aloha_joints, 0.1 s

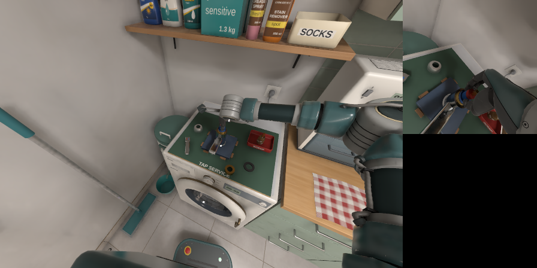R joints 97 26 -107 99 -126 66 -99, 600 6 145, 3 -1 -100, 100 6 3, 16, tips 14 30 124, 24 61 125, 6 61 125, -10 43 56, -22 42 51. Torso joints 744. Base. Head 12 48. Camera 126 13 604, 65 14 -74, 20 -98 0
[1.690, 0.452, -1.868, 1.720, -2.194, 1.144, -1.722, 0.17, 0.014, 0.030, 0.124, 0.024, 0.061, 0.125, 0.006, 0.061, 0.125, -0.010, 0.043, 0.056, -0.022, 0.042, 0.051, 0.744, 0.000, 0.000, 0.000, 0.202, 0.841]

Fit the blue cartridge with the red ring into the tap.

[1.675, 0.446, -1.880, 1.713, -2.196, 1.140, -1.722, 0.01, 0.018, 0.057, 0.113, 0.021, 0.046, 0.120, 0.006, 0.049, 0.119, -0.010, 0.043, 0.056, -0.022, 0.042, 0.051, 0.743, 0.000, 0.000, 0.000, 0.202, 0.841]
